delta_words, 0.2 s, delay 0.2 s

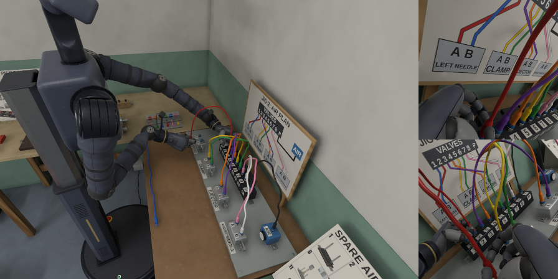R -58 711 877, 57 48 66, 75 0 -66, 1, tips 19 35 106, 20 57 108, 7 45 63, -10 43 56, -22 41 51. L 139 753 870, 11 50 -86, -99 9 -7, 0, tips 19 -36 106, 19 -57 108, 6 -45 63, -10 -43 56, -22 -42 51. Base. Camera 843, 3 63 78, 100 -4 0

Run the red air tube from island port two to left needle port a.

R right 0 close 1t501509496i501491495m500500501r500500500l500500500 L left 1 down 8 tipaway 0t500493496i502509495m500499499r500501500l501500500 B500500500
